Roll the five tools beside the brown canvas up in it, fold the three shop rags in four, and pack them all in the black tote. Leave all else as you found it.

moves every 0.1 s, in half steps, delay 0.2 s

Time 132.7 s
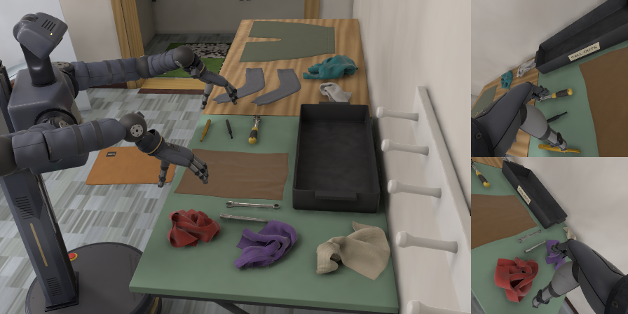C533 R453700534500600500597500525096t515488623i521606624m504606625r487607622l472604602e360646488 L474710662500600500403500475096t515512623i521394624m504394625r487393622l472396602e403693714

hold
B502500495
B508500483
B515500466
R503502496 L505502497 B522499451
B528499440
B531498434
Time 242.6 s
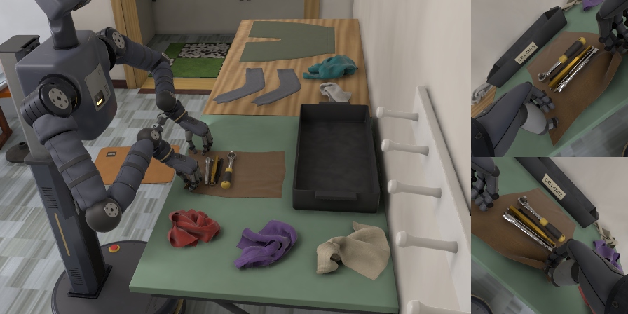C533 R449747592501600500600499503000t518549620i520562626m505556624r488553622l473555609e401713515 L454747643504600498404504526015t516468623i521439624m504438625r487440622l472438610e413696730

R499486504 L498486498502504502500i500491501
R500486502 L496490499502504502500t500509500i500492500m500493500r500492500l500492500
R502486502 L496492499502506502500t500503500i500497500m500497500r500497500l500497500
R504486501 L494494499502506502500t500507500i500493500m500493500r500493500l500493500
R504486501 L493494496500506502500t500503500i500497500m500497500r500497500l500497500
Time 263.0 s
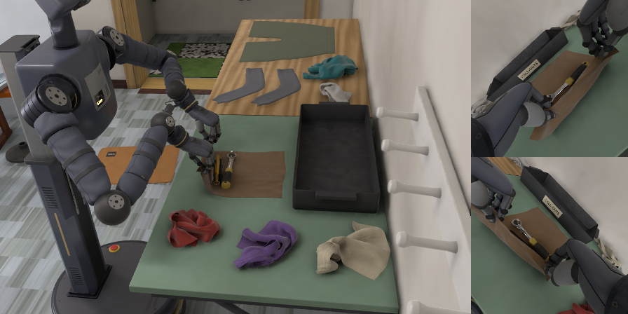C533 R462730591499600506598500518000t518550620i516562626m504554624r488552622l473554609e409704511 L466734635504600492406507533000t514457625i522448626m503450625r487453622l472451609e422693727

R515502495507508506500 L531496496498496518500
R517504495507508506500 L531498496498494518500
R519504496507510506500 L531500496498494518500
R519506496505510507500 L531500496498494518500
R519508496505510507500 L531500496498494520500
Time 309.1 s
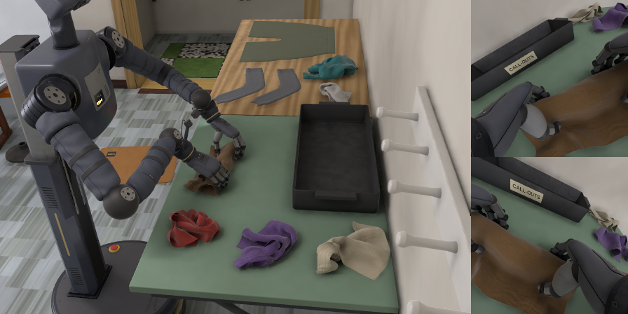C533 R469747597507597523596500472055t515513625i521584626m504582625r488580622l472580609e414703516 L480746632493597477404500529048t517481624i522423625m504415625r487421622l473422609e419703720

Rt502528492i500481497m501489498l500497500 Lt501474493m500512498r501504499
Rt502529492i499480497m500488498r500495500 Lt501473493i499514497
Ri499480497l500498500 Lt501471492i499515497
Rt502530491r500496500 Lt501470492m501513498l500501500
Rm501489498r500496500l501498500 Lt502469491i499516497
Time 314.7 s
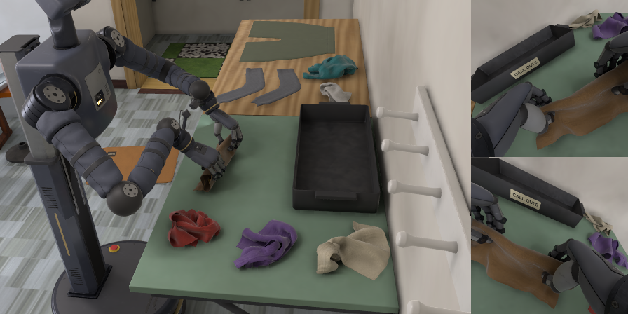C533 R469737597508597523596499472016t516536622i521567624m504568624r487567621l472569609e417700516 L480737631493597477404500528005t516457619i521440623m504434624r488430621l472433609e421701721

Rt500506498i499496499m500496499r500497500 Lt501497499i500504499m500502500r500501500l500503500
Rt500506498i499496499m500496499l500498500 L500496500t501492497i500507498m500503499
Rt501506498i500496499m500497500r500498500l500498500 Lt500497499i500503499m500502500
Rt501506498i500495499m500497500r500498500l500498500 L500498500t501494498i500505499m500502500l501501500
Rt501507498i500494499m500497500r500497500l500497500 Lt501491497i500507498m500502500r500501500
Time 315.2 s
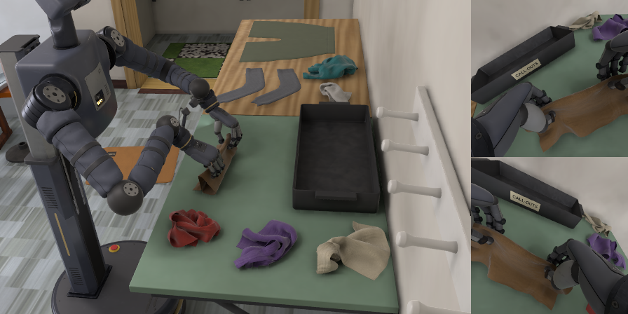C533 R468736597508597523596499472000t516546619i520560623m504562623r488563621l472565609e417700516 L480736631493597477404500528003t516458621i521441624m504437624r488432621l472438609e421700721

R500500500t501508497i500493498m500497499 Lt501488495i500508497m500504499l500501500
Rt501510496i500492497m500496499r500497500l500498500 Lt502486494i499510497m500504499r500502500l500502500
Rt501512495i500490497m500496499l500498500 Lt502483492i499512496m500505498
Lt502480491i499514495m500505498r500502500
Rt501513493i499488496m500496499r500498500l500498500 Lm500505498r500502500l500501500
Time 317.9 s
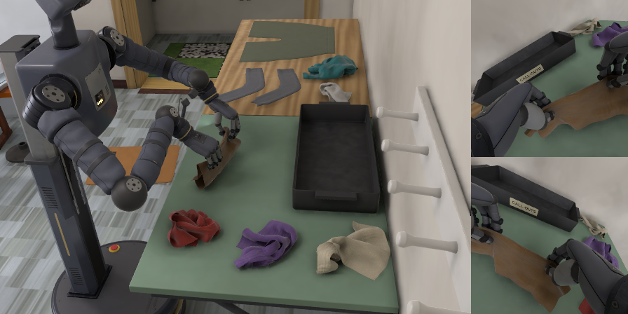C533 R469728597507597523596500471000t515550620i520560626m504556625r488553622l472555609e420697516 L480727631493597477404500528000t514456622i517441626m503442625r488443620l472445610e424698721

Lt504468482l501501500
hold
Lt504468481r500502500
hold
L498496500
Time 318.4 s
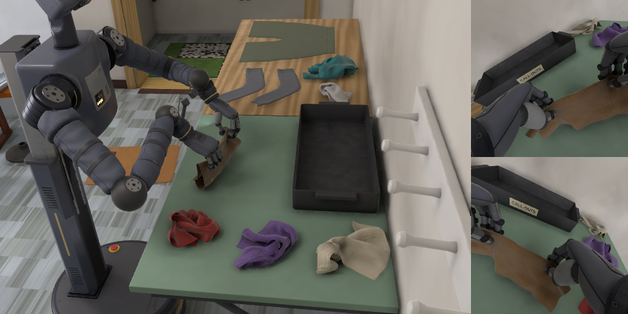C533 R469727597507597523596500471000t515550620i520560626m504556625r488553622l472555609e420696516 L480727632493597477404500528000t517456623i524442626m503442625r488445620l473446610e424698721

Lr500502499
hold
hold
hold
R509496508500498500500 L507494508500498500500
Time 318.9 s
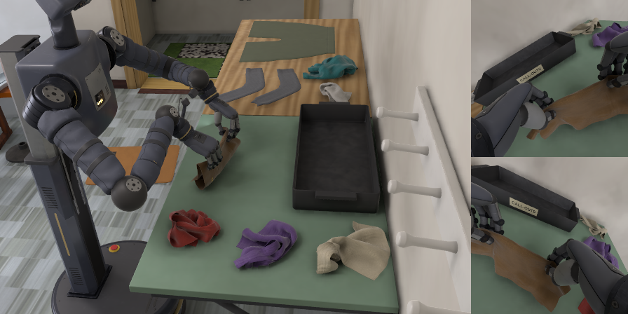C533 R469728597507597523596500471000t515550620i520560626m504556625r488553622l472555609e420696516 L480727631493597477404500528000t517456623i524442626m503442625r488447620l473447609e424698721

R521494515500496498500 L515490515500496498500
R530490521500496498500 L524488523500496498500
R538488524500496498500 L529488529500496498500
R539486527501496496500 L533486529498494498500e501480515
R539486527499494496500 L531488529498494498500
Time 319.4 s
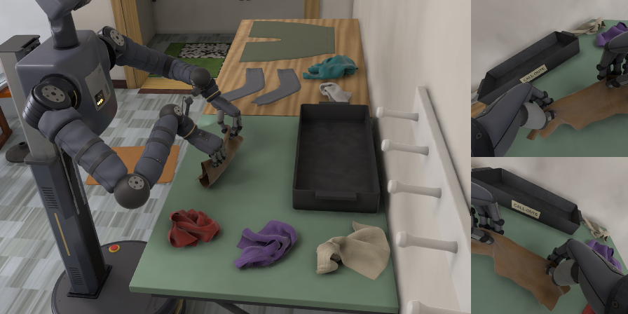C533 R473727599507597523596500473000t515550620i520560626m504556625r488553622l472555609e423696518 L483726634494597477404500527000t517456623i524442626m503442625r488448620l473447609e424697722

R539488527499494496500 L531488529498494498500
R537490526500494498500e524484523 L531488529499494496500
R537490526500494498500 L531488529
R539490527499496496500 L531490529500496498500
R537492526499496496500 L531490529500494498500
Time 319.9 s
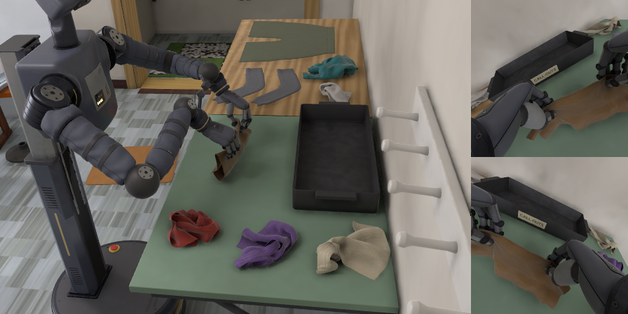C533 R484724607507597523598498478000t515550620i520560626m504556625r488553622l472555609e429693525 L492724642497597476402503521000t517456623i524442626m503442625r488448620l473447609e424693725

R537492526501494496500 L531492529500494498500
R537494526501494496500 L532494531499494496500
R537496526 L533494529
R537498528501496496500 L531496529499496496500
R537498528499496496500 L533494529501496496500
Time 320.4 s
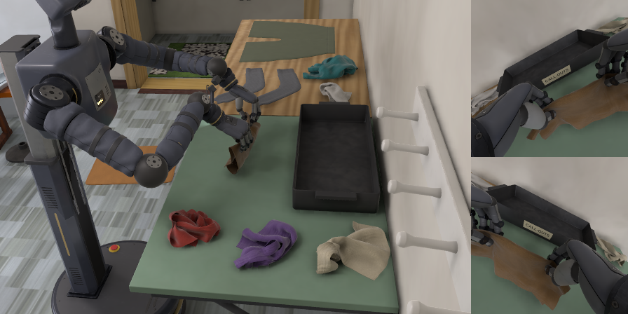C533 R495723614509597523598495483000t515550620i520560626m504556625r488553622l472555609e433690533 L501723650501597476402505517000t517456623i524442626m503442625r488448620l473447609e424691727

R537498526499498496500 L532496531501496496500
R537496528499498494500e514486532 L533494529499496496500
R537496528501496494500m500490495 L531496529499496496500
R537496528501496496500 L533494529499496496500
R537498528499498496500t505525485 L532496531501496496500
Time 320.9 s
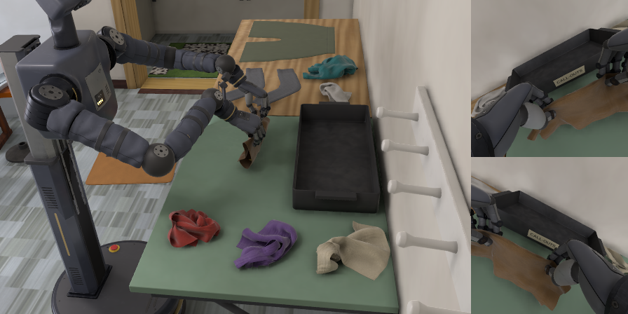C533 R507723623512597523599491486000t515550620i520560626m504556625r488553622l472555609e438687545 L511723659505597475401508513000t517456623i524442626m503442625r488448620l473447609e424689727

R537498528499498496500t505525485r500499500 L533496529499496494500
R535498528499496494500e513476533 L531496529
R535496528501496494500e516464530 L531496529499496496500
R535496528501496496500e515462536 L533494529501496496500
R537498528501498496500e513464544 L533496529501496496500
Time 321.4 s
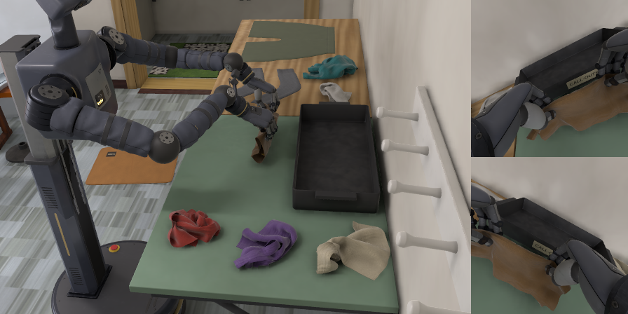C533 R516723630514596523599488489000t515550620i520560626m503556625r488552622l472555609e440684553 L520723666509596475401512511000t517456623i524442626m503442625r488448620l473447609e425689727

R537498528499498496500e509466547 L532498531499496496500
R535498528499498496500e506468550 L532496531499496494500
R533498527499498494500e501476553 L531494529
R530498523501498496500 L526496524501498496500
R523496519501498496500 L521496519
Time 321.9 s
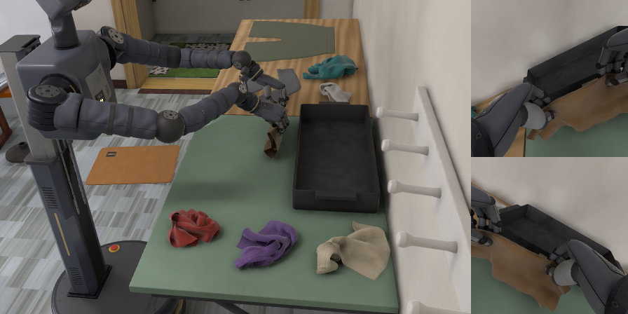C533 R528723639517596523599485492000t515550620i520560626m503556625r488552622l472555609e443673568 L530723675513596475401516507000t517456623i524442626m503442625r488448620l473447609e428688725

R516498514 L516496514498498498500
R507498508500498498500 L507494508
hold
L498494500
hold
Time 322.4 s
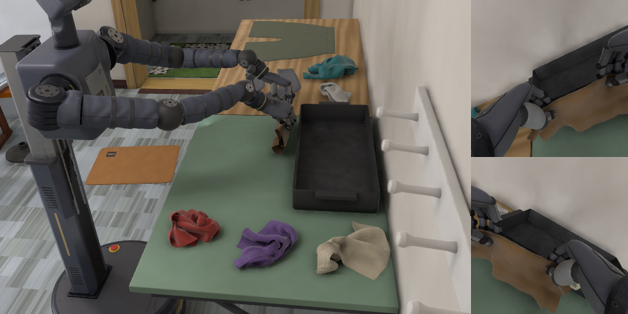C533 R533724643518596523598483494000t515550620i520560626m503556625r488552622l472555609e442672576 L535724679515596475402517506000t517456623i524442626m503442625r488448620l473447609e429688724

hold
hold
R498496498 L496494499
R496494497 L496492499
hold
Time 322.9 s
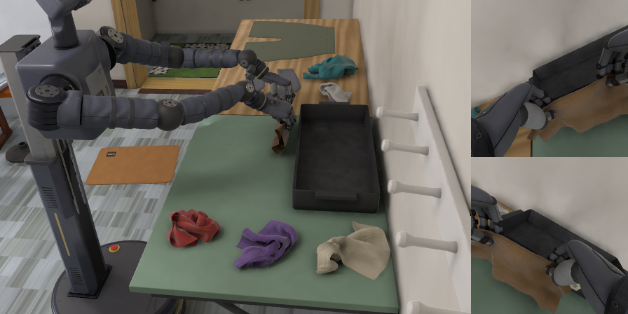C533 R533724643518596523598483494000t515550620i520560626m503556625r488552622l472555609e442672576 L535724679515596475402517506000t517456623i524442626m503442625r488448620l473447609e429688724

hold
hold
R496506499499500496500 L496504501501500496500
R494514499500500492500 L494512501500500492500
R490522500500500490500 L490520500501500488500
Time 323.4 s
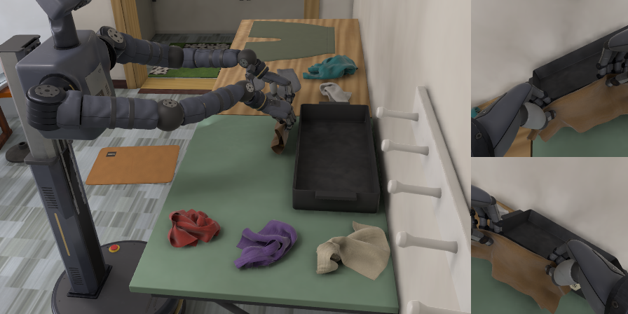C533 R533723643518595523598483494000t515550620i520560626m503556625r488552622l472555609e442672576 L535723679515596475402517506000t517456623i524442626m503442625r488448620l473447609e429688724

R488524499499502487500 L488522499499500485500
R484526501499502485500 L484524501499500485500
R482524500499500485500 L483524503499500485500
R480524500499500484500 L481522502499500484500
R477524501499500484500 L477518501499500484500
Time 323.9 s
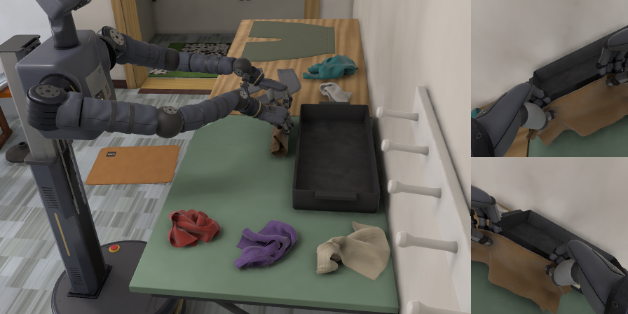C533 R531729643528593522596473494000t515550620i520560626m503556625r488552622l472555609e441677573 L533729680525593475404527506000t517456623i524442626m503442625r488448619l473447609e424692726

R473522502499500484500 L473518502499500484500
R471518504499500484500e486536487 L471516504499500484500
R471516504499500484500e484538488 L467516503499500484500
R471514504499500485500 L469516504499500485500
R471512504498500489500 L471516504498500489500
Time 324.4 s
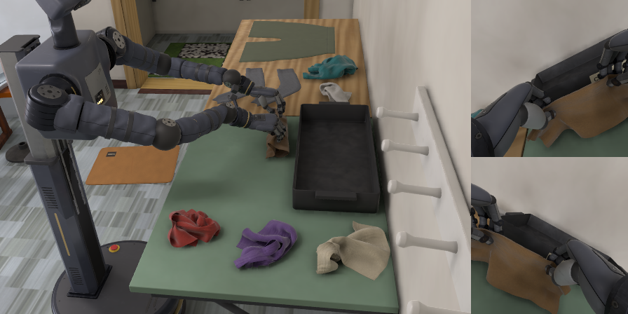C533 R525735644542588522591458494000t515550620i520560626m503556625r488552622l472555609e439685568 L527735680539588474409542506000t517456623i524442626m503442625r488448619l473447609e414697728

R471510504500500492500e488526491 L471512504500500492500
R471510504500500492500e483534492 L469510504499500494500
R469508504500500492500 L469510504499500494500
R469506504499500494500 L468508506499500494500
R469506504499500494500 L468506506499500494500
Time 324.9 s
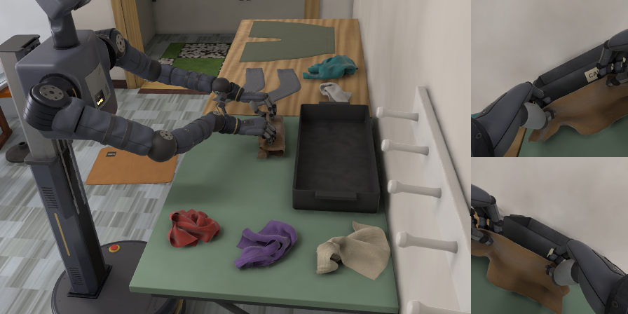C533 R517739645552583521586448494000t515550620i520560626m503556625r488552622l472555609e434695565 L519738682548583473414552505000t517456623i524442626m503442625r488448619l473447609e401704728

R471506504499500494500 L471506504499500494500
R472504504499500494500 L475504503499500494500m501510496
R479502504 L479502502499500494500
R485502503501500496500 L483500503501500496500
R489502502500500498500e492512500
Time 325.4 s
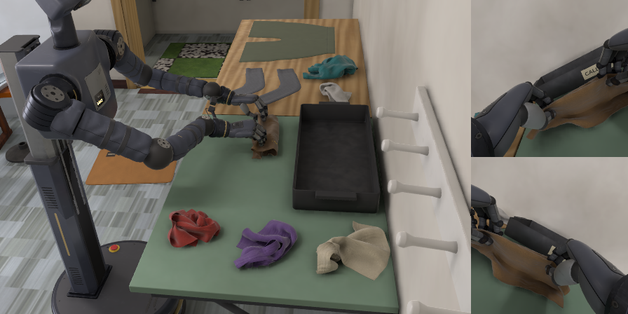C533 R510740646556580521583444495000t515550620i520560626m503556625r488552622l472555609e432698564 L512740683553580473417556505000t517456623i524442626m503442625r488448619l473447609e393707728

hold
R500498498 Ll500501500
L498498500
hold
hold
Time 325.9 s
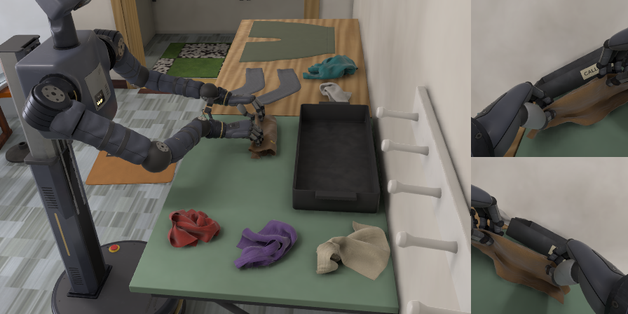C533 R507740646557579521582443495000t515550620i520560626m503556625r488552622l472555609e431700564 L510740683554580473418558505000t517456623i524442626m503443625r488448619l473447609e390708727

R500500500
L500498500
hold
R500500500
hold
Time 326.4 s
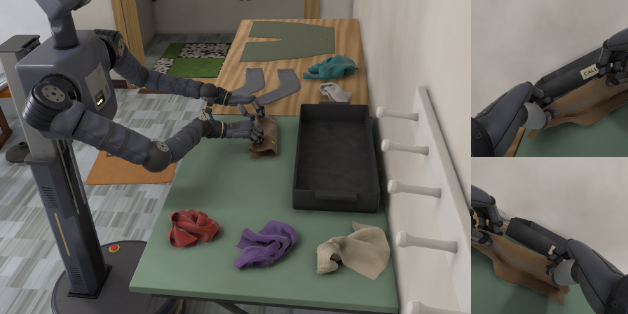C533 R508740646557579521582443495000t515550620i520560626m503556625r488552622l472555609e431700564 L510740683554580473418557505000t517456623i524442626m503443625r488448619l473447609e390708727

hold
R494504501 L496502501
R491508502 L492506500
R489508502 L490508500
R489508502 L490508500498500500500
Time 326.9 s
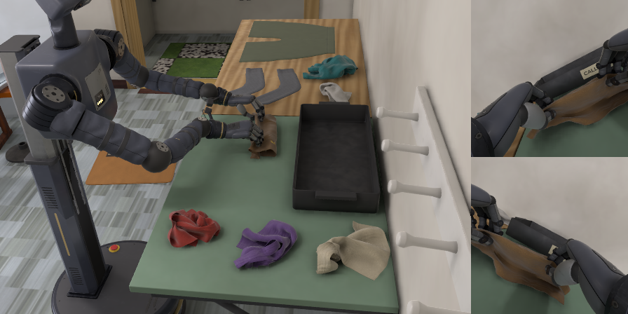C533 R507741647557580521582443495000t515550620i520560626m503556625r488552622l472555609e431700564 L509741683554580473418557505000t517456623i524442626m503443625r488448619l473447609e390708727

R490508500 L489510502
R490508500 L491510502
hold
R498502500 L498502500
hold
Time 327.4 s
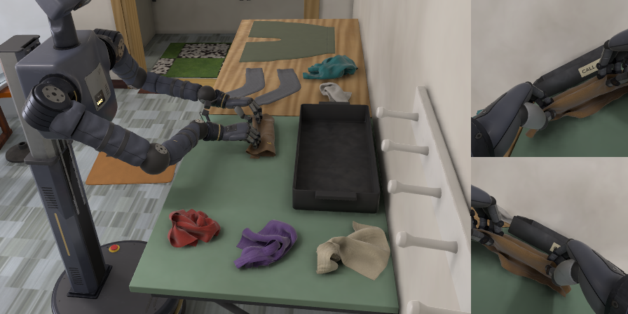C533 R505743647557579521582443495000t515550620i520560626m503556625r488552622l472555609e429702564 L507743683554579472418558505000t517456623i524442626m503443625r488448619l473447609e388709727

hold
hold
L498496500
hold
L500498500
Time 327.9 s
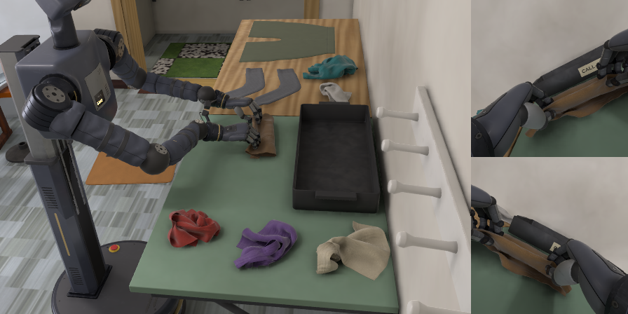C533 R505743647557579521582443495000t515550620i520560626m503556625r488552622l472555609e429702564 L507743683554579472418558505000t517456623i524442626m503443625r488448619l473447609e387709727

hold
R500500500m502491496 L500502500t503469482
Rt503515492i500482494m502493497r500502500l500501500 Lt502478489i496518493m501507497r500499501l500498500
Rt501497501i501493498m501500500r500506500l500505500 Lt499497498i497506497m501501499r500494502l500495500
Rt500485504i501499500m500503501r500508500l500507500 Lt498509502i497500499m501498501r500492502
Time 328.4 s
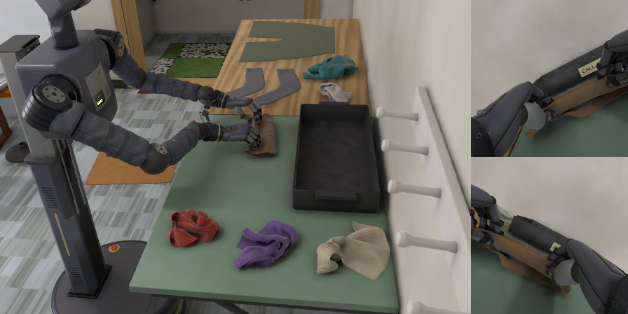C533 R505743647557579521582443495000t515550620i520560626m504556625r488552622l472555609e429702564 L507743683554579472418558505000t517456623i524442626m503443625r488448619l473447609e387709727

R498498500t500482504i501501499m500505500r500507500l500507500 L498500500t499511502i498498499m500497500r500493501l500495499
R498498500500498500500t500481503i500504500m500507500r500506500l501506500 Lt499514501i499494499m500494500r500494500l500494500
Rt500492501i500503500m500504500 L498498500t500508501i500496500m500496500r500497500l500493500
R500498500t500495500i500505500m500505500r500505500l500505500 L498498500502500502500t500506500i500495500m500495500r500495500l500491500
R498496500500500502500i500505500m500504500r500505500l500505500 L498498502t500503500i500495500m500496500r500495500l500492500
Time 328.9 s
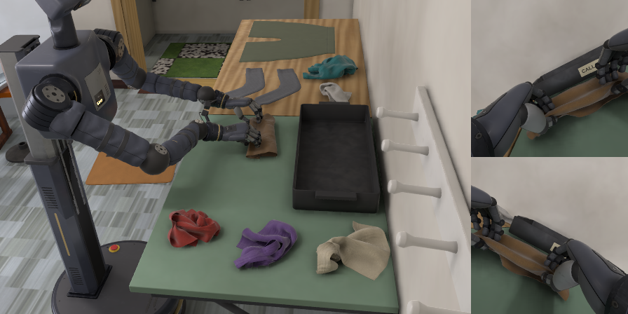C533 R504743647557579521582443495018t515529625i521562625m504563625r488563622l473565609e429702563 L507743683554579472418558505018t515470624i521438625m504437625r488438621l473438609e387709727

R498494500499500504500t500496500i500506500m500505500r500506500l500506500 L496496501499500504500t500504500i500495500m500495500r500494500l500493500
R496492499501500506500m500504500 L494494501499500506500i500496500m500496500
R494490501501500506500t500495500i500505500m500505500r500505500l500505500 L494492499501500506500t500505500i500495500m500495500r500495500l500496500
R494490501501500506500 L494490499501500506500l500497500
R493490503501500506500t500495500i500505500m500505500r500504500l500504500 L494488501501500506500t500505500i500495500m500496500r500495500l500496500
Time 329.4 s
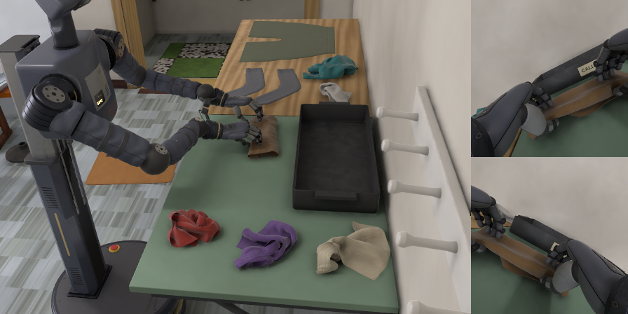C533 R503742647554582521584446495030t515525624i521569625m504569625r488570622l473572609e430701563 L506742684551582473416554505030t515475625i521431625m504430625r488430621l473428609e388706729

R494490501t500496500r500503500l500503500 L494488501501500506500t500504500m500496500r500496500l500496500
R494492501501500504500t500496500i500503500m500503500r500503500l500503500 L494490501t500504500i500497500r500497500
R496492501 L496494501500502502500l500498500
R498496500500500502500 L498496502
L500498500500500502500
